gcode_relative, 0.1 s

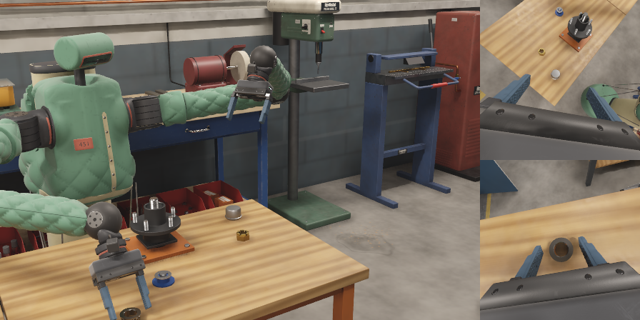R 1036 -271 845, 61 -2 -79, -3 -100 0, 70. L 667 314 1124, 24 -53 -81, -92 -40 -1, 110. Base. Camera 2041 -669 1515, -78 55 -30, 58 82 -2

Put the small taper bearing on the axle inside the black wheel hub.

T1 G91 G1 X0.0 Y0.4 Z-0.6 A0.1 B-0.2 C0.0 S41.1
